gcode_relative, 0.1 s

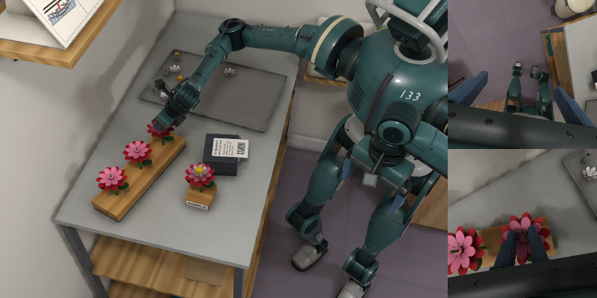R 460 -529 143, 14 -55 -82, -97 -26 1, 21. L 390 147 400, 0 0 -100, 0 -100 0, 110. Base. Camera 997 346 1197, -44 -47 -76, -73 68 0

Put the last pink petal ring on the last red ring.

T1 G91 G1 X0.0 Y0.1 Z0.5 A0.0 B0.0 C0.0 S26.8
